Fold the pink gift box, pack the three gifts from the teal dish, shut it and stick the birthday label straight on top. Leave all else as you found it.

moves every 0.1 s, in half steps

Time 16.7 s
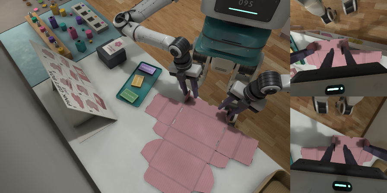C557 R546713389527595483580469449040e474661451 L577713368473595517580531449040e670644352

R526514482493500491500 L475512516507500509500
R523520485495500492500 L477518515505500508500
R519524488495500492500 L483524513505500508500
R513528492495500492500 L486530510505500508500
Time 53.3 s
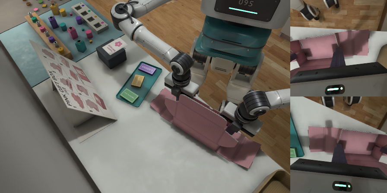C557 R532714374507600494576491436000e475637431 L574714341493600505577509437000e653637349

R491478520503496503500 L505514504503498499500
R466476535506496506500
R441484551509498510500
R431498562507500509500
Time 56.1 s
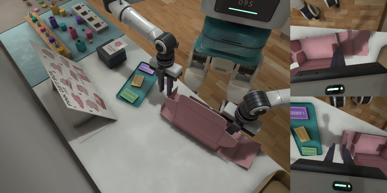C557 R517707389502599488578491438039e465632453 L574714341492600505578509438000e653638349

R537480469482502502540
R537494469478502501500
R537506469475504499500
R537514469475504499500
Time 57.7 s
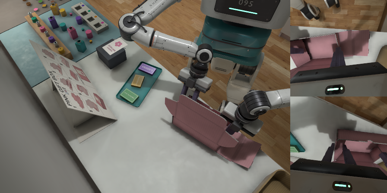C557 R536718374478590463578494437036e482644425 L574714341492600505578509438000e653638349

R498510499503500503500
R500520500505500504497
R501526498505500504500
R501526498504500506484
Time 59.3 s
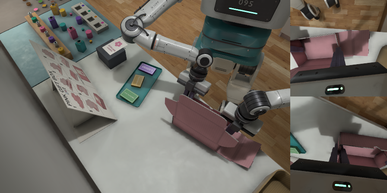C557 R534723376473590466578500438008e483646423 L574714341493600505578509438000e653638349

hold
hold
hold
R499516502
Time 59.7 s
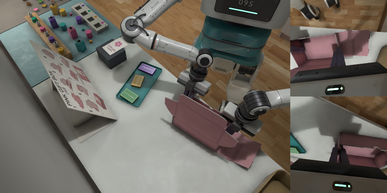C557 R534723376473590467578500438008e483646423 L574714341493600505578509438000e653638349

R497526503
R494536504
R494546506
R492554505
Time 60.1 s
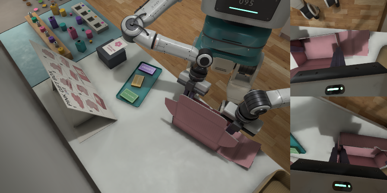C557 R534724376473590466578500438009e483647424 L574714341492600505578509438000e653638349

R491556507
R494548506
R496538505
R499524502
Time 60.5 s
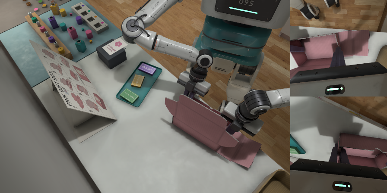C557 R534725375472589465578500438008e484648424 L575714341492600505578509438000e653638349

R502512501506500496512
R503508499
hold
hold
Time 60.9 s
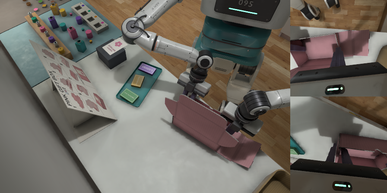C557 R534725375473590466578500438020e484648423 L574714341493600505578509438000e653638349

R500500500
R501490503
R503476503
R504462506
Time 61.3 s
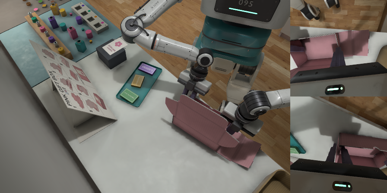C557 R535722376474591467578500438021e483646423 L575714341493600505578509438000e653638349

R506454506503502499500
R504446506506500496500
R503444503510500495497
R500460500520502492500
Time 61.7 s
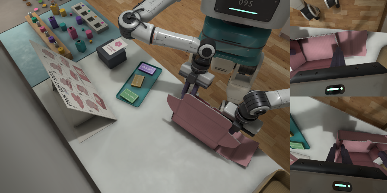C557 R536710377477593472578501437021e482640423 L575715341493600505578509438000e653638349

R498478495531504490504
R496490492538504488500
R498494489540502489510
R499496491534502489500
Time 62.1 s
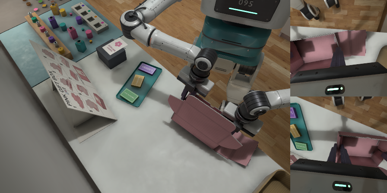C557 R535708376484599502577514438016e485637419 L575715341493600505578509438000e653638349

R500498494524502492494
R502500494512502496500
R501502498504500499492
hold
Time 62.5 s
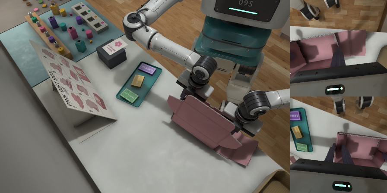C557 R535707376486598511577518439017e488637417 L575715341493600505578509438000e653638349

R498502499498500499500
R504502495498500499495
hold
hold
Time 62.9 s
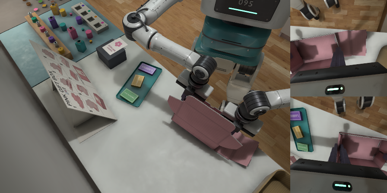C557 R535707376486598511577518439012e487637417 L575715341493600505578509438000e653638349

hold
hold
R504504495
R502512494
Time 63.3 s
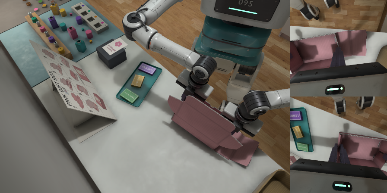C557 R535707376486598511577518439011e487637417 L575715341493600505578509438000e653638349

R502524494
R501530496
R501530496
R504528495
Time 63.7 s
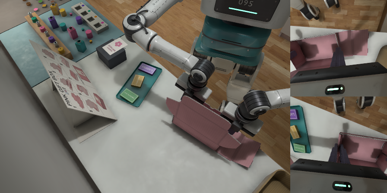C557 R535713376487599511578517439011e487639417 L575715341493600505578509438000e653638349

R504528495
R501522496
R501516496498502499500
R501504496493502491500
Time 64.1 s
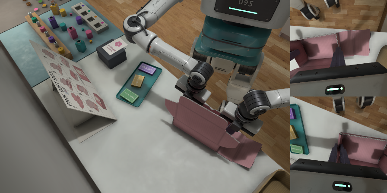C557 R535715376488599510578515439011e487641418 L574714341492600505578509438000e653638349

R501496496485502484500
R501488496480502478500
R501484498480502478496
R498488499488500487500
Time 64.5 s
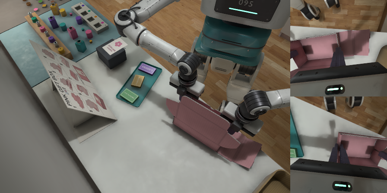C557 R536713376505600496578494438010e478642428 L574714341492600505578509438000e653638349

hold
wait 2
R498498499498502499500
hold
hold
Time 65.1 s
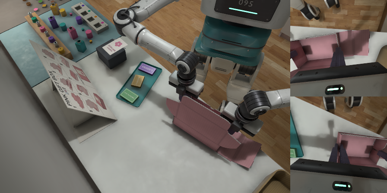C557 R536713376505600496578493438009e477642430 L574714341493600505578509438000e653638349

R496506499501502503500
R496512499504502506500
R496514499504502506500
R498514499504502506509
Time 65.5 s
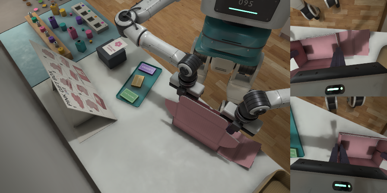C557 R535715376501600499578498438008e479642428 L574714341493600505578509438000e653638349

hold
hold
hold
hold
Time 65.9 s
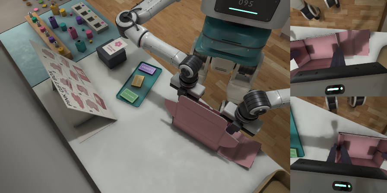C557 R535715376500600499578499437018e480642427 L574714341493600505578509438000e653638349

R497494501503500503500
R497484501506500506500
R497474501507500509500
R497470501509500512500
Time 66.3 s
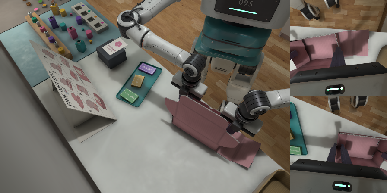C557 R535711376495600503578506438018e481640424 L574714341493600505578509438000e653638349

R498474499512500515500
R500482500514500516500
R500492500509500510500
hold
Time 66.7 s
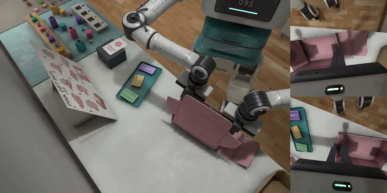C557 R535708376487599510577517439018e487637418 L575715341493600505578509438000e653638349

R498500499
R498500499500500500491
R498500499500500500491
R498500499500502500491
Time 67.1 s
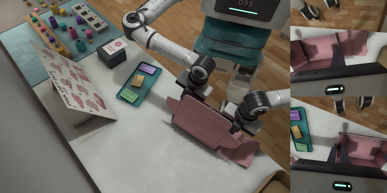C557 R535708376487599510577517439011e487637418 L575715341493600505578509438000e653638349

R500500500500502500492
R501500498502500501495
R501502498502500501495
R501502498500500500495
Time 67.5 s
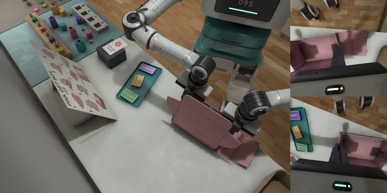C557 R535708376487599511577517439009e487637417 L575715341493600505578509438000e653638349

hold
hold
R501512498496502494500
R501524498491502490500
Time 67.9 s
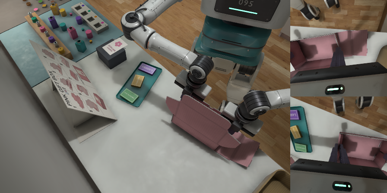C557 R534710376489599509578514439009e486638419 L574715341493600505578509438000e653638349

R501530496488502487500
R502528494486502484500
R504524495490502488500
R503522497492500493517
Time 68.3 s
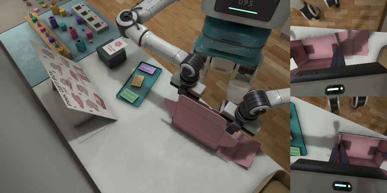C557 R534713376499600501578502438009e480641425 L574714341493600505578509438000e653638349

hold
R503524497499502497500
hold
hold
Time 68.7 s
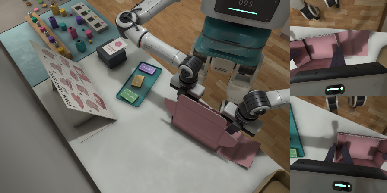C557 R535716376500600500578500438026e480643427 L574715341493600505578509438000e653638349

hold
R498500499
hold
hold
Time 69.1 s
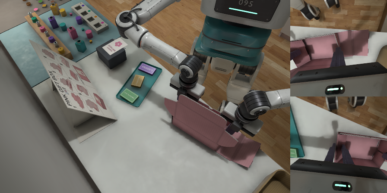C557 R535716376500600500578500438026e480643427 L574715341493600505578509438000e653638349

hold
R499510497487500512504
R500518494473498522500
R503524492467498526500
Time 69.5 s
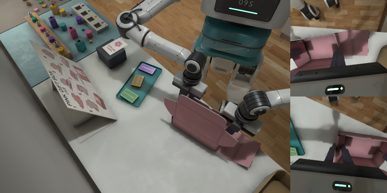C557 R535718375490598486579500438026e480643427 L574715341493600505578509438000e653638349

R502528494466500528495
R501528498472500524500
R498522499479500518478
R495514502488500509500
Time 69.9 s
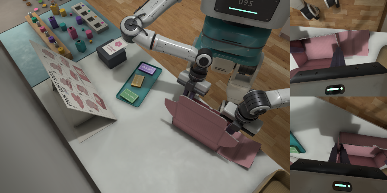C557 R534722375474591467579500438010e483647424 L574714341493600505578509438000e653638349

R497510501497500503494
R497510501502500501495
hold
hold
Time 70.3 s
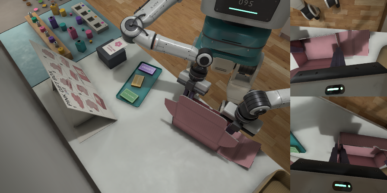C557 R534722375473590466579500438008e483647424 L574714341493600505578509438000e653638349

hold
R498510499501500498500
hold
hold
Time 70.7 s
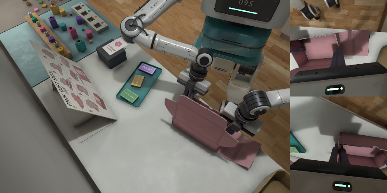C557 R534722375473590466579500438008e483647424 L574714341492600505578509438000e653638349

L504496501
L501480503
L481466510503500503500
L461464524507500509500
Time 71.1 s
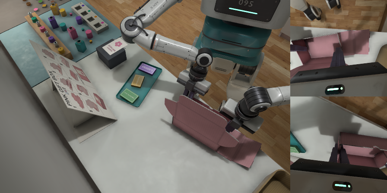C557 R534722375474590466579500439008e483647424 L572709343491599507578512438000e652636349

L437474539512500513500
L418484551515500516500e461506503
L409490557515498518500e454510505
L409490558516498521500
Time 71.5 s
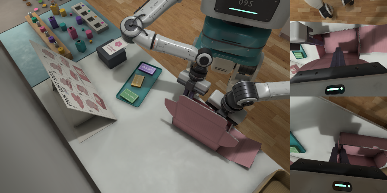C557 R534722375474590466579500439008e483647424 L554706354479596518576528441000e644637349

L409492558516498521500
L412492555516500521500
L422502551516500521500
L435512545516500521500
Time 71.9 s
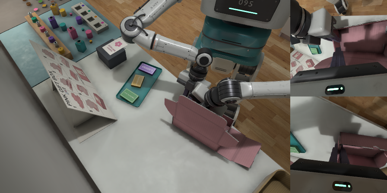C557 R534722375474590466579500439008e483647424 L536705366464589529570546445000e635643351

L453520536513500517500
L468524524510498512500
L483524513
L495520502501500503500
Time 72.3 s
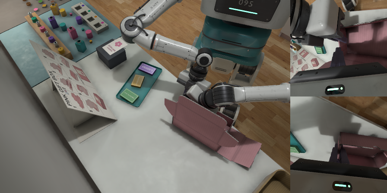C557 R534722375474590466579500438008e483647424 L529709371457584534566555449000e633650354

L501514498
hold
hold
L503520499
R501512498 L503526497
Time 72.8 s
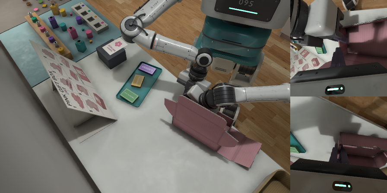C557 R534722375474590466579500438008e483647424 L529709371456583534566556449000e634650354

R501514496 L504534495
R501516496 L506540496
L506542496
R499516496501500498510 L506542496
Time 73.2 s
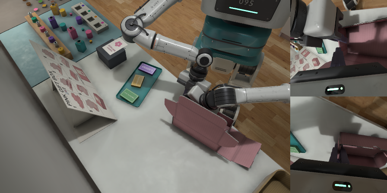C557 R534723375473590466579500438008e483647424 L529710371455582535565557449000e634651354

R499514496501500498504 L506544496
R499510496501500498510 L506546494
R498506495
R497498497
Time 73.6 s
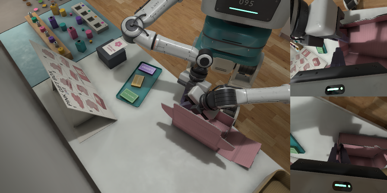C557 R535723375474590466579500439013e483648424 L529710371454582536564558449000e634652354

L506548494
R497498497
R497498497 L509548493
R497498497
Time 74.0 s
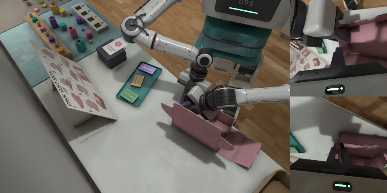C557 R535723375474590466579500438018e483647424 L529710371454582536564558449000e634652354

L506540494
R497500497 L506532496
L503520497
R498500499 L503512497
